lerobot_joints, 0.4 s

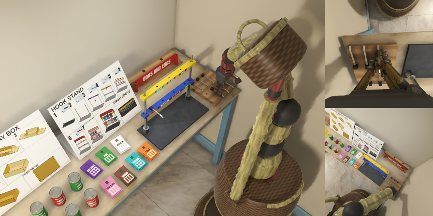R joints 18 -4 37 107 5 34 -35, 482 -127 47, 10 2 -99, -23 97 0, 4. Torso joints 59. Base. Camera -422 840 1481, 52 -35 -78, -54 -84 1
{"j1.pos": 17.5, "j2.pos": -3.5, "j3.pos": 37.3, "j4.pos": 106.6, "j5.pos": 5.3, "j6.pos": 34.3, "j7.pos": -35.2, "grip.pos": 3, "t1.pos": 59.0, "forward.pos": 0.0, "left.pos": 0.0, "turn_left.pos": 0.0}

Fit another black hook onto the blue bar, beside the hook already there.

{"j1.pos": 17.6, "j2.pos": -5.4, "j3.pos": 35.4, "j4.pos": 106.8, "j5.pos": 4.9, "j6.pos": 37.8, "j7.pos": -34.8, "grip.pos": 0, "t1.pos": 59.0, "forward.pos": -0.2, "left.pos": 0.1, "turn_left.pos": 0.0}
